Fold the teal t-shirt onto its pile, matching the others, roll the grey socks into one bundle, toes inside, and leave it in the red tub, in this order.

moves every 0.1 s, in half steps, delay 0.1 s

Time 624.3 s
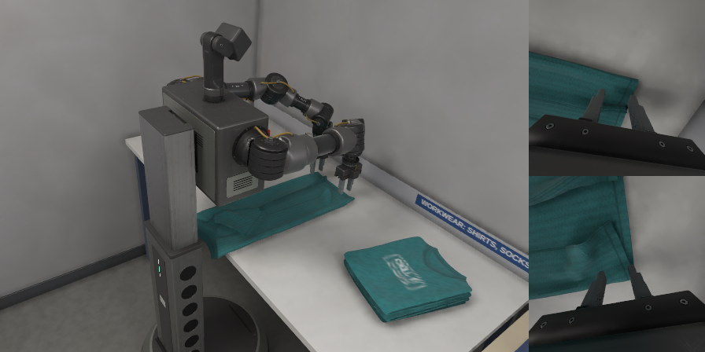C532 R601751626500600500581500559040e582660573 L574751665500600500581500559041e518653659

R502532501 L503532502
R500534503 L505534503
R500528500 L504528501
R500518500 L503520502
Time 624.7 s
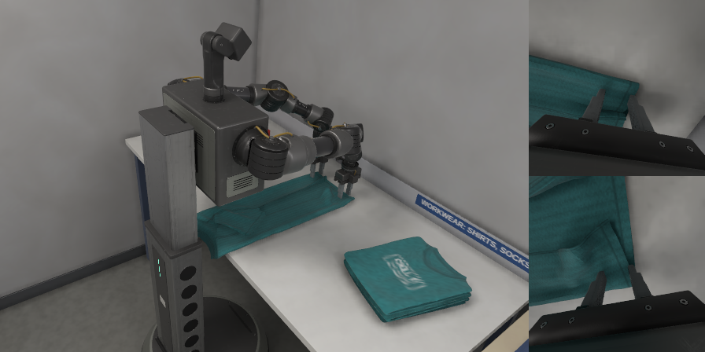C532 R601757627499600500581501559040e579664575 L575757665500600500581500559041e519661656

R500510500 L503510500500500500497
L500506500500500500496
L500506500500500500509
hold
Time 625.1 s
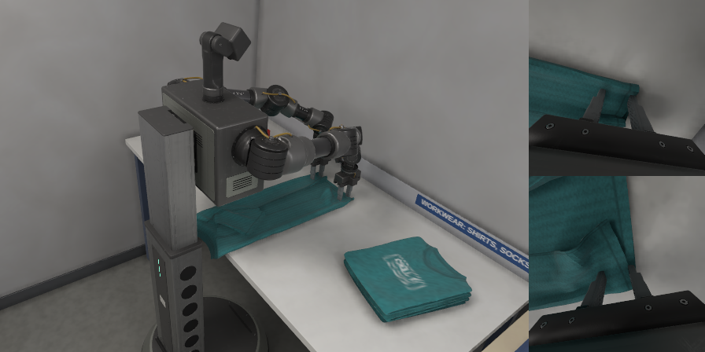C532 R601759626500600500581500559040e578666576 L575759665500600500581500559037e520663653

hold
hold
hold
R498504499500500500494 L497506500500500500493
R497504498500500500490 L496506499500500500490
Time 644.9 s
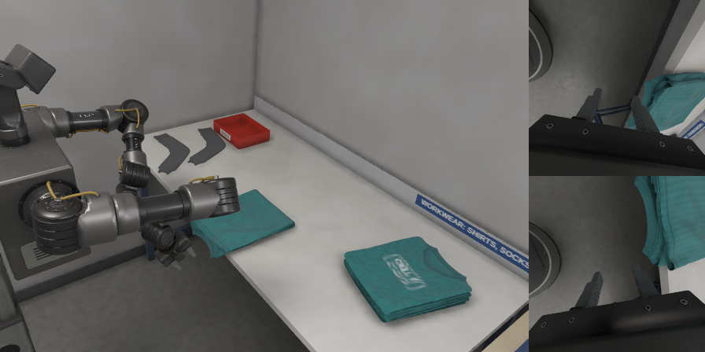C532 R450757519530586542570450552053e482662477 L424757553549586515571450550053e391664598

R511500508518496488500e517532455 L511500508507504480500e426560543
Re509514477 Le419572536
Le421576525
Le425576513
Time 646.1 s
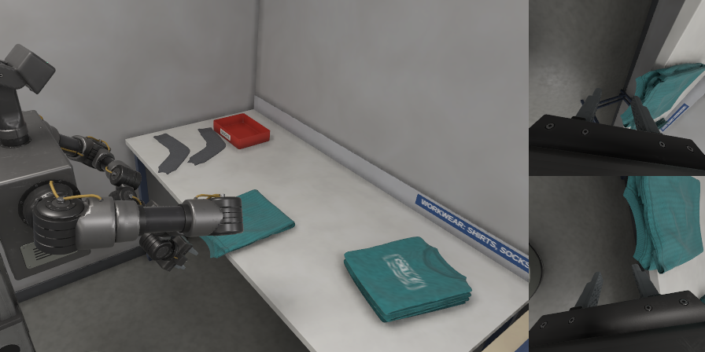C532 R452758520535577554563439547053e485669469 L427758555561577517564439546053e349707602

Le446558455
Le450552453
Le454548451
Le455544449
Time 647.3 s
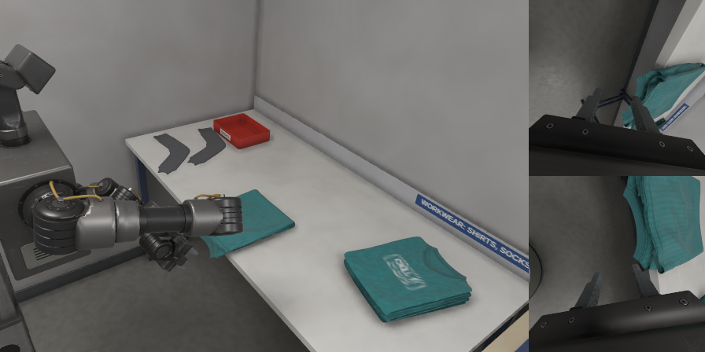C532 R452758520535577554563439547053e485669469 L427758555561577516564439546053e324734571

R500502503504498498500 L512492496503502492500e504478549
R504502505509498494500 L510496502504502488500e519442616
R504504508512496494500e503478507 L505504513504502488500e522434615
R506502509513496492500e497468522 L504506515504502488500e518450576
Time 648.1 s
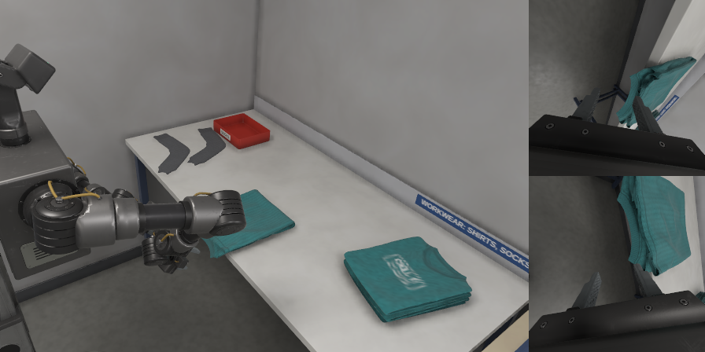C532 R453758522538569561558431543059e486667467 L428758556569570518559431542059e327724589

Re508552440
Re502552441
Re497554442
Re491556443
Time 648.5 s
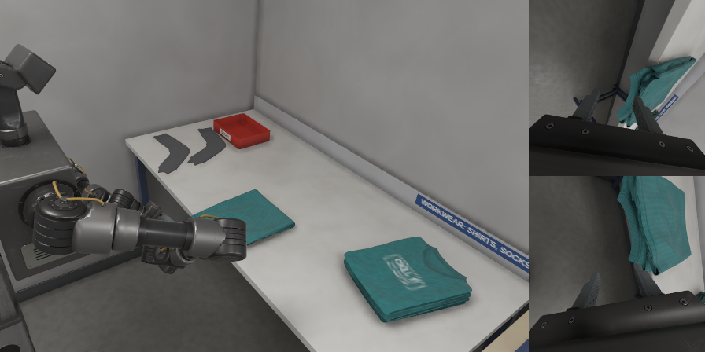C532 R453758522538570561558431543059e488679453 L429758556570570518558431542059e327724589

Re487558445
Re481560443
Re476562444
Re470562445
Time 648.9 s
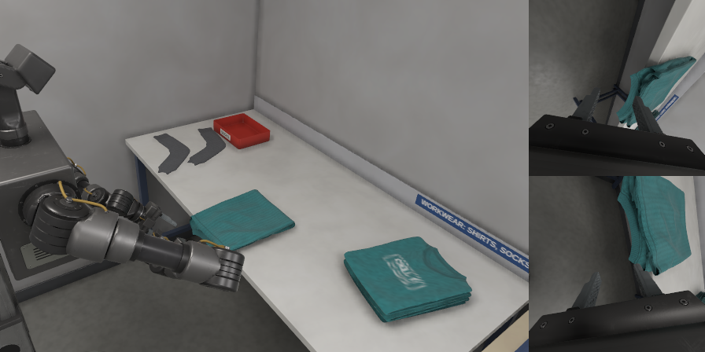C532 R453758522538570561558431543059e485691441 L429758556570570518558431542059e327724589

Re465562449
Re458562451
Re453562452
Re448562456
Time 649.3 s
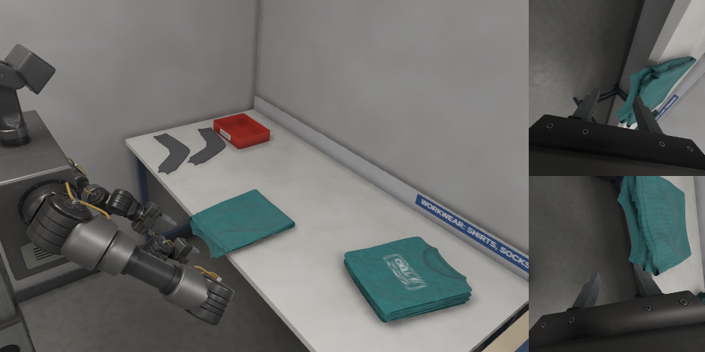C532 R453758522538570561558431543059e478705429 L429758556570570518558431542059e327724589

Re443560460
Re436560462
R503500502501500498500e430558468
Re425556472
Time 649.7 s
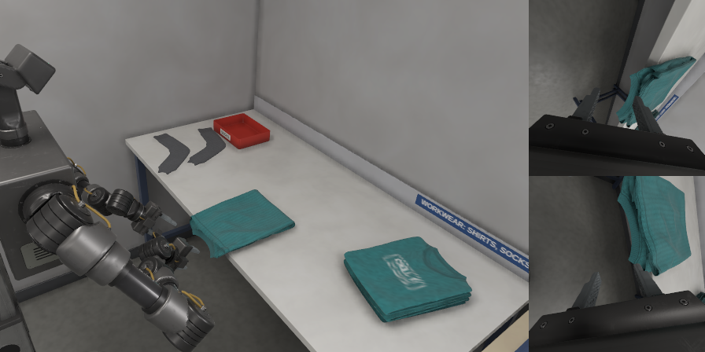C532 R453758522538570561558431543059e466717420 L429758556570570518558431542059e327724589

R503500502502500497504e427550476 L502500501500500497504
R509500504510498492500e455528481 L507502505504504488500
R515502510520494485504e484510484 L513502509509506477508e494500501
R521502512524494480500e494502484 L517502514512506472500e491504496
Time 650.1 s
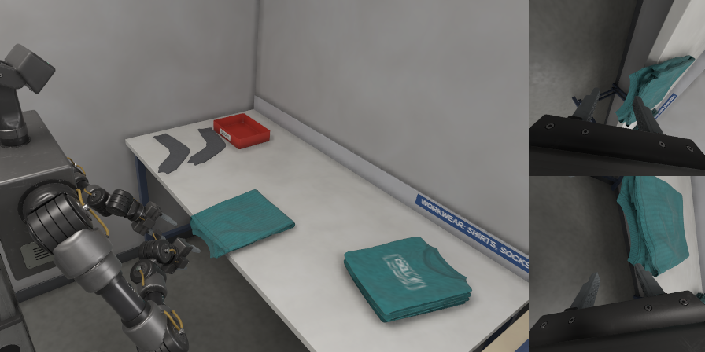C532 R454758522539567563556429541063e452727415 L429758556572567517556428541061e326723589

R518504513525492478503 L519504515515506471503
R516502511523492477500 L517504514515508471500
R515502510523492477504 L516502511516508470504
R516502511524492476500 L515502513516508470500
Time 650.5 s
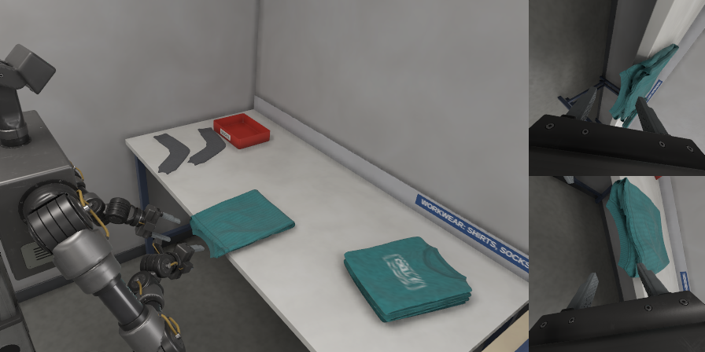C532 R458759525544549575542415531070e451727411 L433759559585549519542415531070e324725588

R516504511523492474503 L515504510516508470503
R516504511523492474500 L516504511518508471500
R514504512523492474500 L515504510518508471500
R512504511520494475500 L512502511517508473500
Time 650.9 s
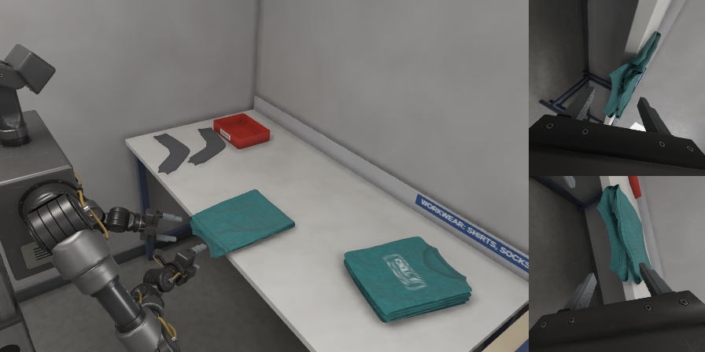C532 R461759527546528584525405518077e449728410 L436759562594528518524405518077e322726586

R511502508516494477503 L510502507515506479503
R508500506511496484500 L508502506511504484500
R505500503507498490500 L505502503507502490500
R502502501 L503500502
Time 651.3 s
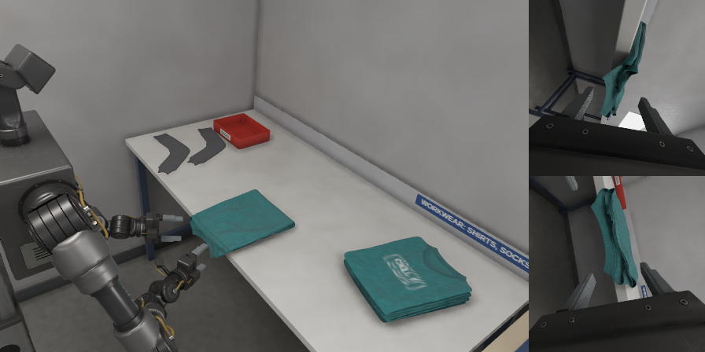C532 R464760529545510589509401507080e447730412 L439760563598510516509401507080e323728583

L502498501501500498500
R500500500
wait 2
R502502501500500500504 L502502501500500500504
R503504502500500500514 L503506502500500500514
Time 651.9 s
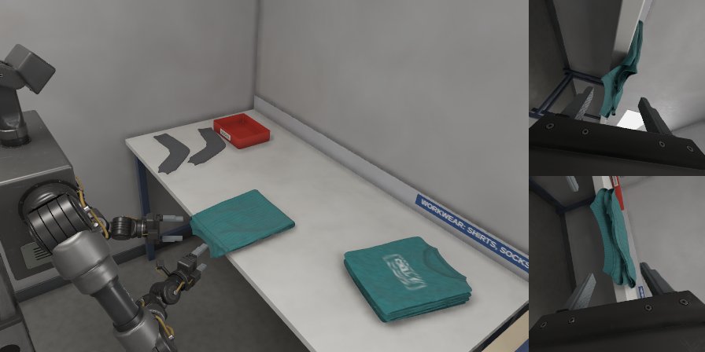C532 R464760529545508589507400506080e447730413 L439760564598508516507400505080e323728583

R508508506 L508508506
R513510509500500500515 L512510511500500500509
R520508517 L520508517e520496507
R529504521 L528506519
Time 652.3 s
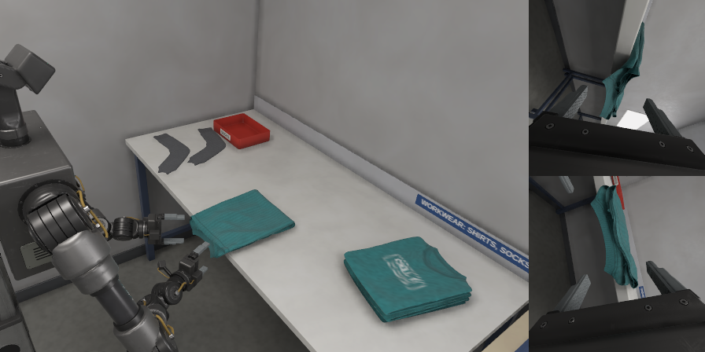C532 R466762531545508589507400506100e447730414 L441761565598507516507400505100e325728582

R539502528e522492528 L538502526
R544500531e524490532 L544500531
R540498530 L541498531
R532496525500500500487 L532496525500500500487
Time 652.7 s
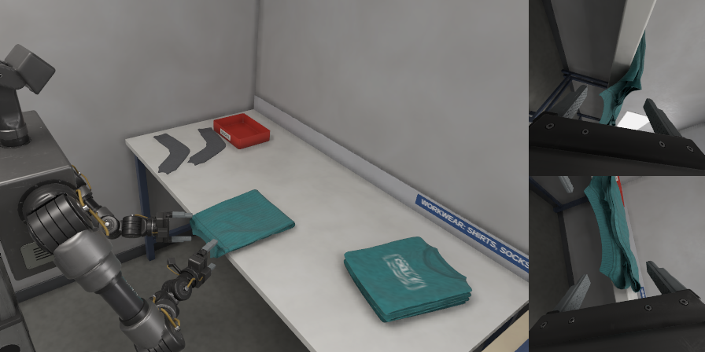C532 R473762536545508589507400505100e451729420 L448762570598507516507400505100e331727584

R518486513 L516486511
R507472505500500500474 L507472505500500500474
R501460498 L500458500
R501450498500500500483 L498450499500500500479
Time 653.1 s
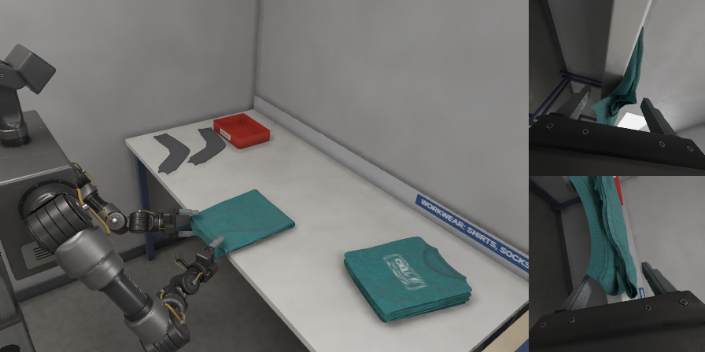C532 R477759539545508589507400505078e453728422 L452759574598507516507400505081e334726586

R500454500 L499454502
R502464501500500500493 L503466502500500500494
R509482509 L511482508
R519496515 L518496513
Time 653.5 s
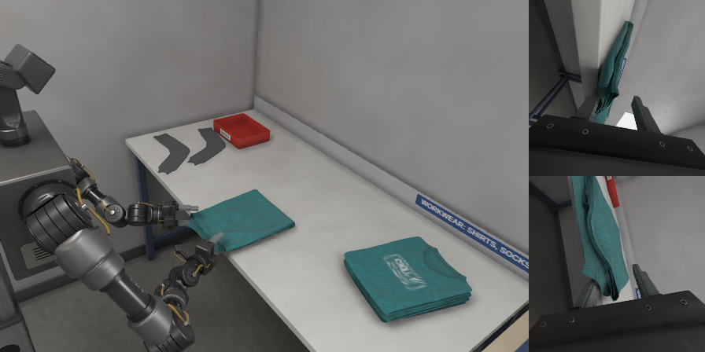C532 R478750539545508589507400505054e456725419 L452750574598508516507400505055e332723589

R520504514 L520504514
R515504510 L515506510
R507502505 L508502506
R502500501 L500500503500500500497
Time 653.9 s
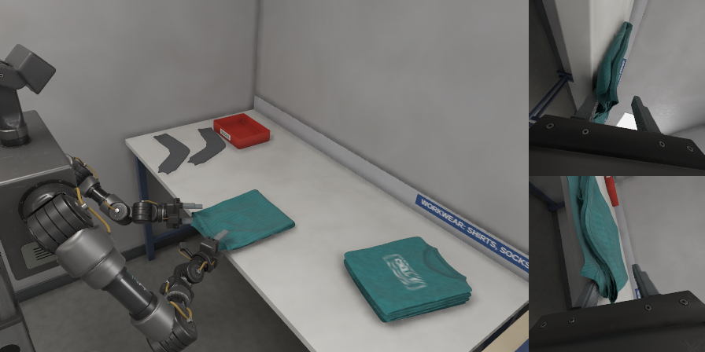C532 R481750542545508589507400505054e457725422 L456750576598508516507400505055e335723590

hold
hold
hold
hold
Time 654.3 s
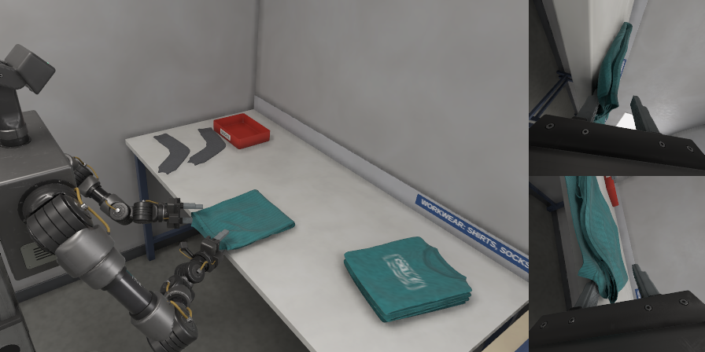C532 R481750542545508589507400505054e458725422 L456750577598508516507400505052e335723590

hold
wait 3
R500504500500500500488 L500502500500500500490
R500508500500500500478 L501506498500500500480
R500508500 L501508498
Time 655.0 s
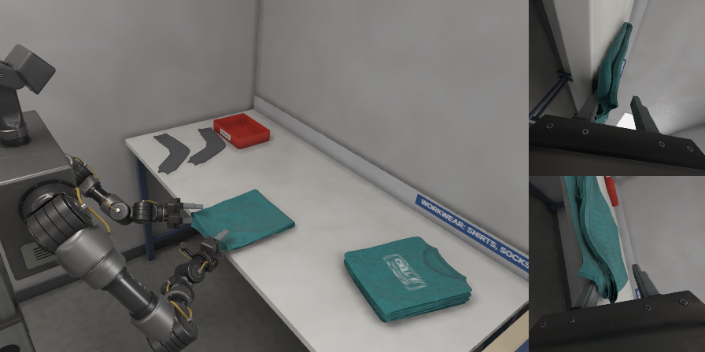C532 R481751542545508589507400505051e457725422 L456751577598508516507400505051e335723590

R500508500500500500484 L500508500500500500485e506498502
R500508500 L502508501
R500508500500500500490 L502508501500500500490
R502508501 L500508500
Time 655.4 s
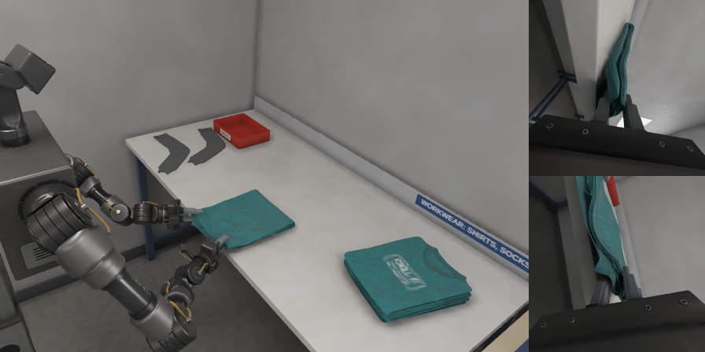C532 R481753542545508589507400505021e457725422 L456752577598507516507400505021e336723590

R502508501500500500494 L500508500500500500494
R499506502500500500494 L500508500500500500494
R499506502 L500508500
R500504500
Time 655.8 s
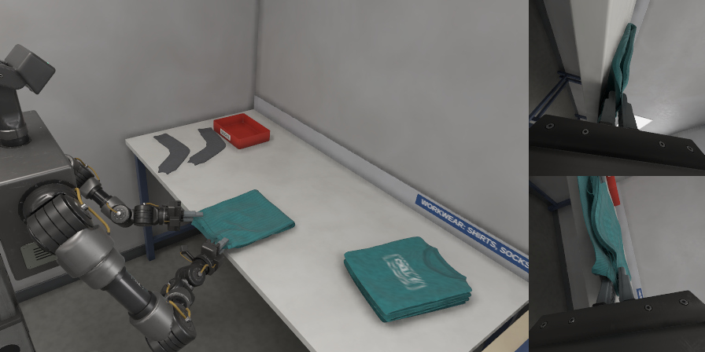C532 R482754542545508589507400505008e456726423 L457754577598507516507400505007e336723589

hold
hold
hold
hold
R502494501499500502500 L502494501499500504500
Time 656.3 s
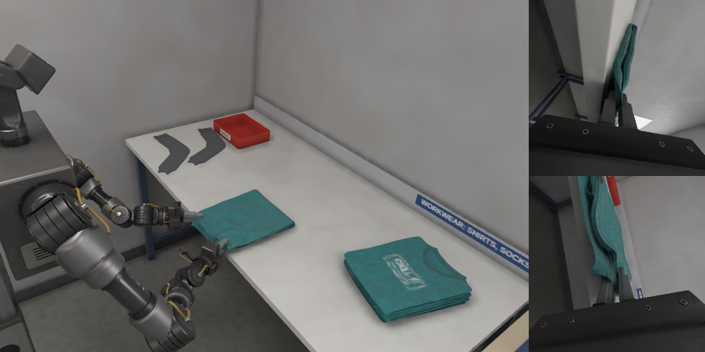C532 R482755542545508589507400505008e456726423 L456755577598507516507400505007e336723588

R503486502497500505500 L503486502495500507500
R507472505492500511500e531476495 L507472505493500510500
R510458507489500516500 L508458506490500515500
R511448508486500520500 L511446508486500520500
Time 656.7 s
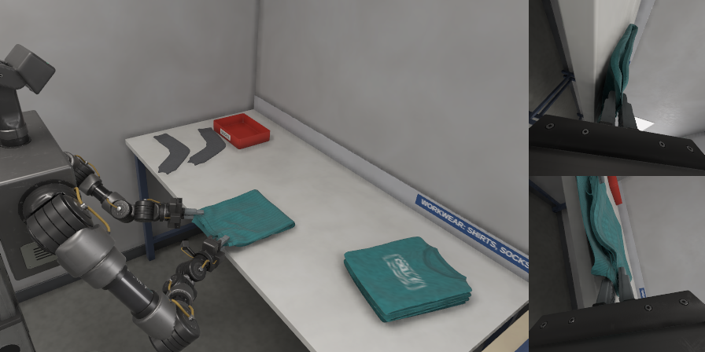C532 R483751543545514588512401509008e459724422 L457751577598514516512401509007e336721591

R510442510485498521500 L511442508484500523500
R511436508482498522500 L512436511484500523500
R511436508482500522500 L511436508483502520500
R511434508484500523500 L511434508483502520500
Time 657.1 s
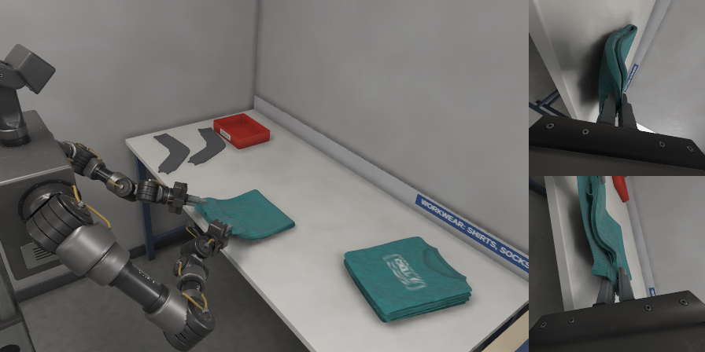C532 R485738545541530586527406520008e469715421 L460738579594530513527406520007e338712601

R509436509485500521500 L510436507485500521500
R509434509485498521500 L510436507485500521500e538426544
R511434508483498520500 L511436508485500521500
R513436506483500520500 L510436510485500521500
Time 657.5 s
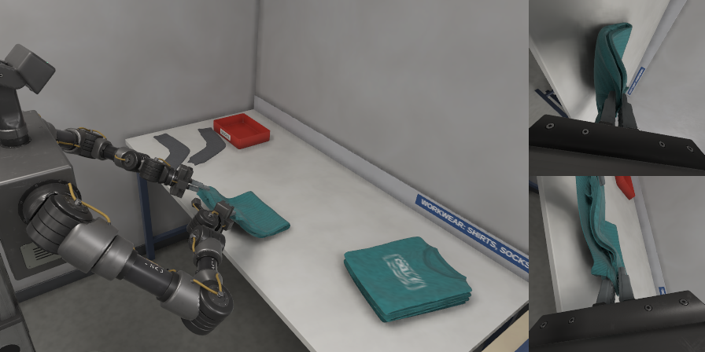C532 R487725547535544582540413529008e479703424 L462725581589544509540413530007e343699610

R511436508485500521500e548416550 L510434507484502523500
R510436507485500521500 L510434507484502523500
R508436506483498520500 L510436507485500521500
R505434506482498522500 L507436505485500521500
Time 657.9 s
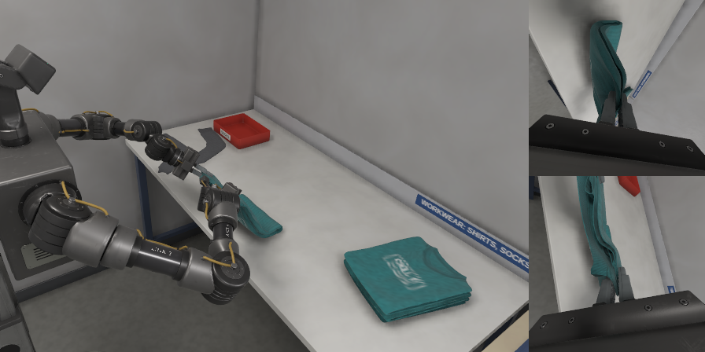C532 R489711548529557577552423537008e488687433 L464711582582557503552423538007e353683616

R505434503482500522500 L502436504487500522500
R502432501483500520500 L502432501485500521500
R498434499486500520500e514410532 L500434500485500521500
R497432500486500520500e513396526 L501434498486500520500e533414499
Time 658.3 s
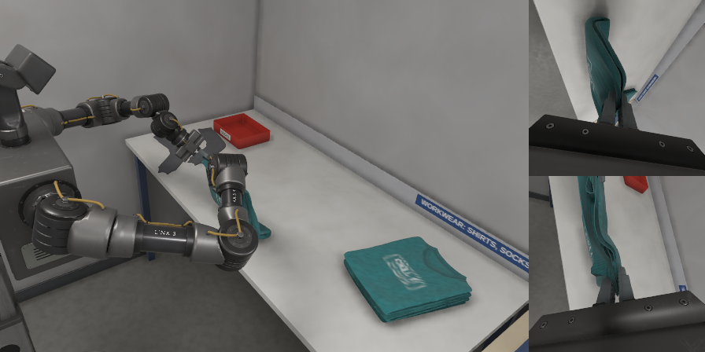C532 R490697549519568571562436545008e493670443 L465698583573568497562436546007e363668617

R498432499485500519500e507388525 L500432497486500520500e528400498
R498432499483500520500e505432513 L498430499486500520500e521394495
R498430499485500521500 L497430498486500520500
R496432499485500521500e492378511 L497432498486500520500e513396485
